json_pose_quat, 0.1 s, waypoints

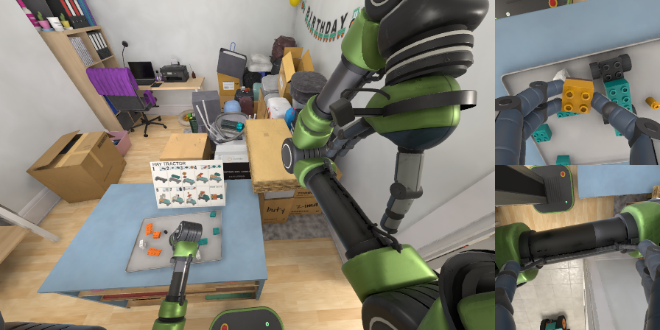R 276 -199 1501, 0 0 -100, 100 0 0, 126, tips 0 -75 146, 12 74 147, -12 74 147. L 410 244 879, -1 -4 -100, 28 96 -4, 26, tips 0 21 144, 12 -21 146, -12 -22 146. Base. Camera 116 -6 1703, 71 -6 -70, -8 -100 0
{"right": {"position": [0.276, -0.199, 1.501], "rotation": [0.001, -0.707, -0.707, 0.001], "gripper": 0.126, "thumb": [0.000, -0.075, 0.146], "index": [0.012, 0.074, 0.147], "middle": [-0.012, 0.074, 0.147]}, "left": {"position": [0.410, 0.244, 0.879], "rotation": [0.003, -0.142, -0.990, 0.019], "gripper": 0.026, "thumb": [0.000, 0.021, 0.144], "index": [0.012, -0.021, 0.146], "middle": [-0.012, -0.022, 0.146]}, "base": [0.000, 0.000, 0.000]}

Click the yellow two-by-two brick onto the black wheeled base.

{"left": {"position": [0.405, 0.269, 0.877], "rotation": [0.006, -0.033, -0.999, 0.016], "gripper": 0.011, "thumb": [0.000, 0.001, 0.136], "index": [0.012, -0.004, 0.141], "middle": [-0.012, -0.004, 0.141]}, "base": [0.000, -0.001, 0.000]}
